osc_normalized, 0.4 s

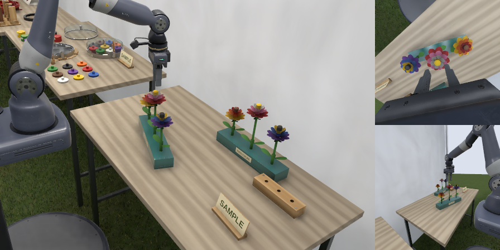R 494 -129 289, 1 0 -100, 30 95 0, 37. Base. Camera -164 -1253 876, 50 70 -51, 83 -55 6

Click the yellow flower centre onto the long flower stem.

[0.074, -0.021, 0.342, 0.000, 0.000, 0.000, -0.44, 0.000, 0.000, 0.000]
